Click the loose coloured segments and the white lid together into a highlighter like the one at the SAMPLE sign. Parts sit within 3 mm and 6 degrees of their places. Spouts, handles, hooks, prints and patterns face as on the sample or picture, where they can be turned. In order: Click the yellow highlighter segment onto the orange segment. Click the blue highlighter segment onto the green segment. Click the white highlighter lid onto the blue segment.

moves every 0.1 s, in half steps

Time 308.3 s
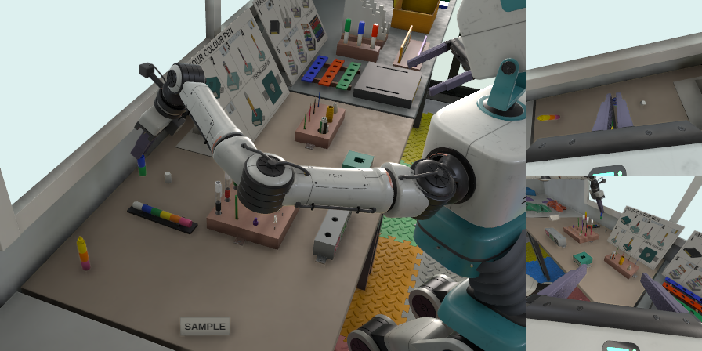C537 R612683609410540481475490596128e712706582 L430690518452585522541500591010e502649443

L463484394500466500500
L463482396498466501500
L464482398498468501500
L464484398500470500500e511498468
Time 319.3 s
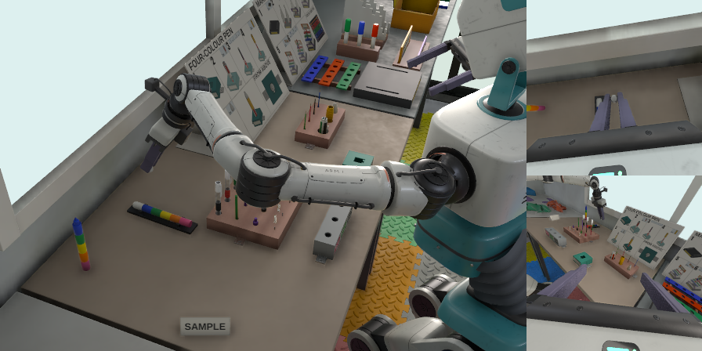C537 R612683609410540481475490596128e712706582 L434702523455588516534500594017e502650447

L459464411500482500500
L459462413500480500500
L459462411498480501500
L459462413498480501500
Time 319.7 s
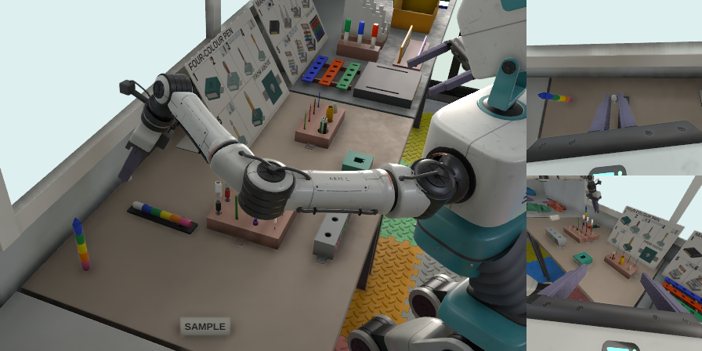C537 R612683609410540481475490596128e712706582 L425694503454588510521500598017e503650440

L459464413500480500500
L460464415500482500500e507488484
L464466420498484501500
L472472440498488501500
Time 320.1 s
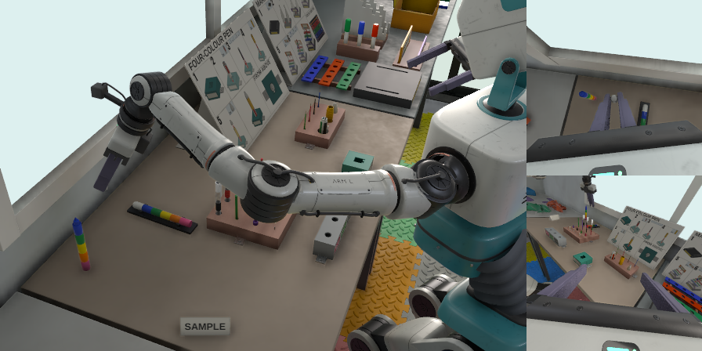C537 R612683609410540481475490596128e712706582 L417686485453588504507499600017e504648437

L480482461
L490492480498498501500
L497496493
hold
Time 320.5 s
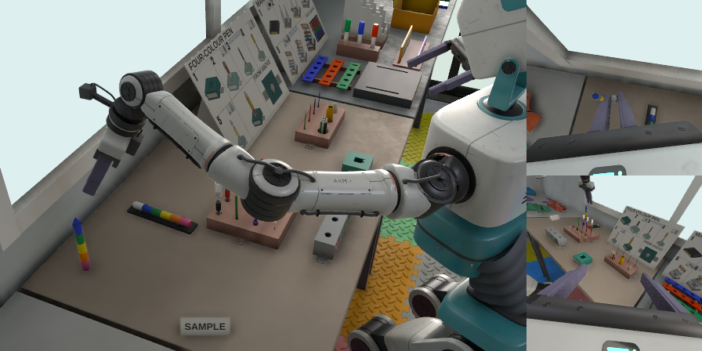C537 R612683609410540481475490596128e712706582 L414684479453588502504500600017e504647437

hold
hold
L495504487
L487506473
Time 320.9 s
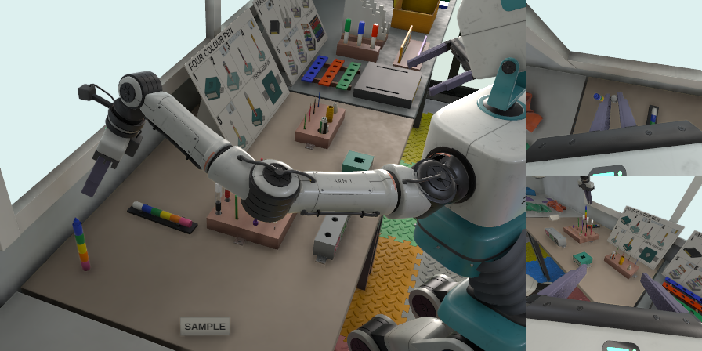C537 R612683609410540481475490596128e712706582 L414684477453588502505501600017e504648436

L479508452
L475510441
L477516447501498502500
L483520462
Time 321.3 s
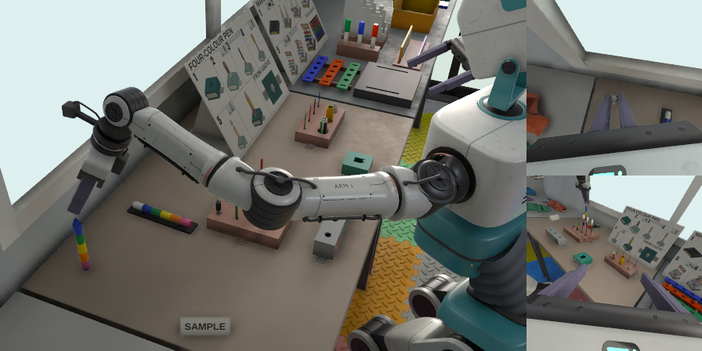C537 R612683609410540481475490596128e712706582 L409687466453588502504500600017e505649433

L492518480
L498516494
L501516502
L500518500
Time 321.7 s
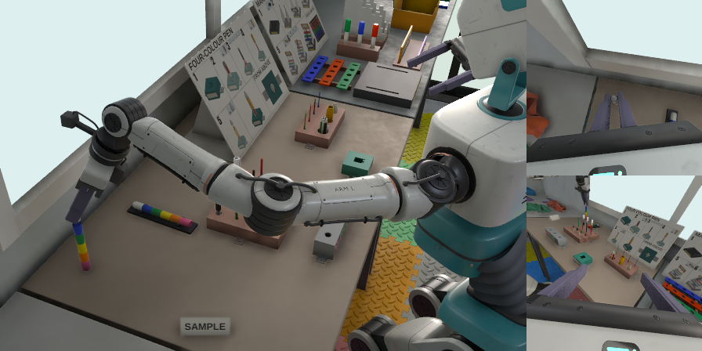C537 R612683609410540481475490596128e712706582 L408690465452588502504500600017e505651431

L499518498
L500516500
L499516498499500498500
L498524494499500496500
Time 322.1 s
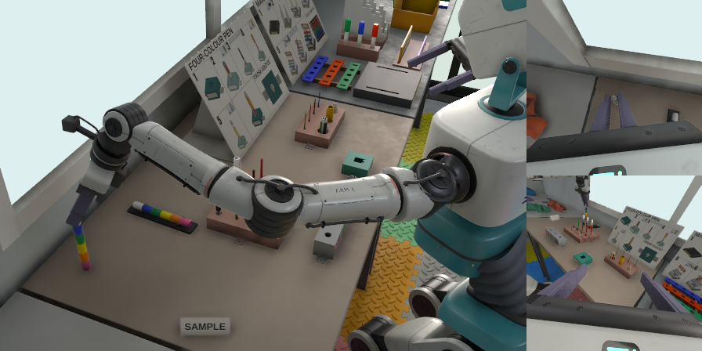C537 R613683609410540481475490596128e712706582 L408692465452588502504500600017e506652431

L498532494498500494500
L498538490497500493500
L498540490
L498538490497498493500
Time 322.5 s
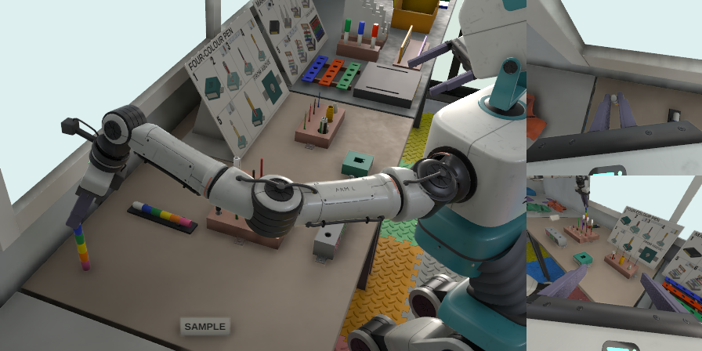C537 R613683609410540481475490596128e712706582 L408694465452588502505500600017e505652431

hold
hold
L500520494499500496500
L502512495
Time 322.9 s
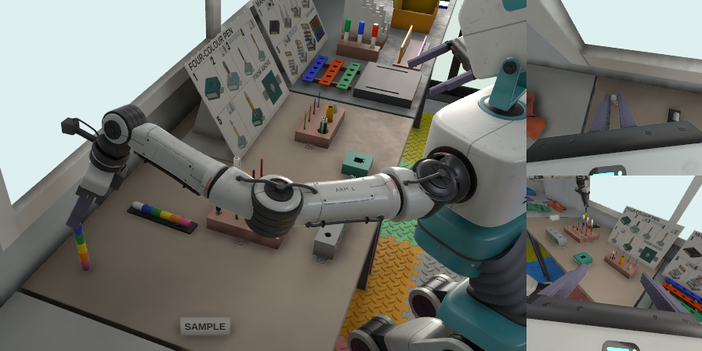C537 R613683609410540481475490596128e712706582 L408694465452588502505500600017e505652431

L501502497499500498500
L502494499500500500500
L500482500
L501474502
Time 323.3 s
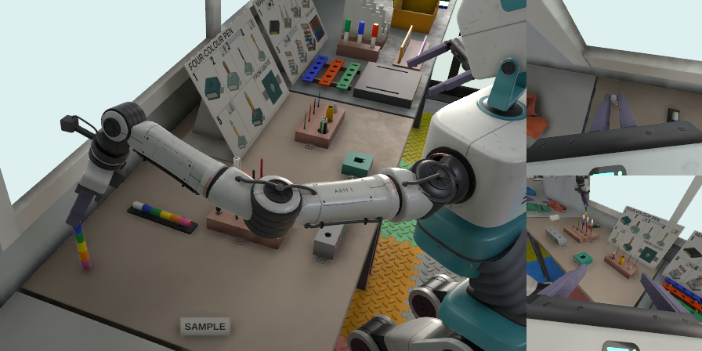C537 R612683609410540481475490596128e712706582 L408691465453588502505500600017e505652431

L501484502
hold
hold
hold
L500508500
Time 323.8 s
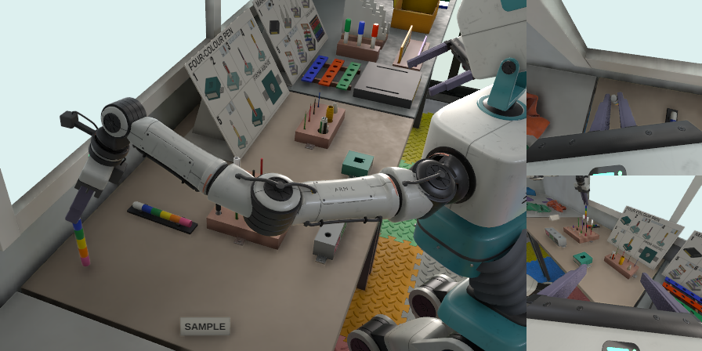C537 R612683609410540481475490596128e712706582 L408690465453588502505500600017e505651432

L500516500
L500518500
L500516500500500500523
hold
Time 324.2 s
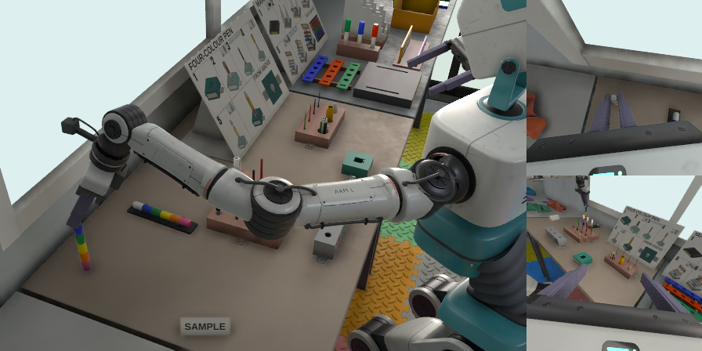C537 R612683609410540481475490596128e712706582 L408693465452588502504500600017e505652431

hold
L500502500
hold
L500500500
L500498500
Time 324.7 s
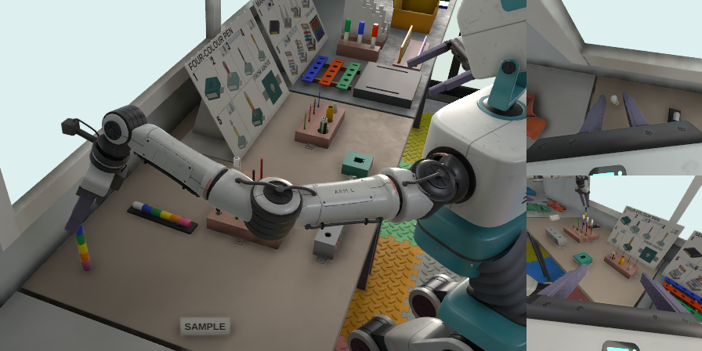C537 R612683609410540481475490596128e712706582 L408694465453588502505500600040e505653431

L500486500
L500472500
L504456500
L511446500
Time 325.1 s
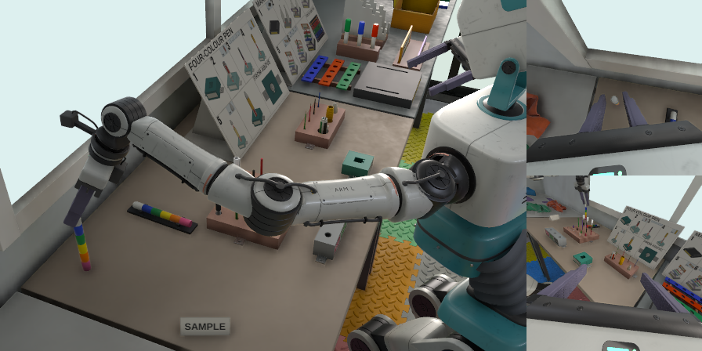C537 R612683609410540481475490596128e712706582 L409688465453588502505500600040e505651432

L525446499
L544456498
L559466496
L565472496
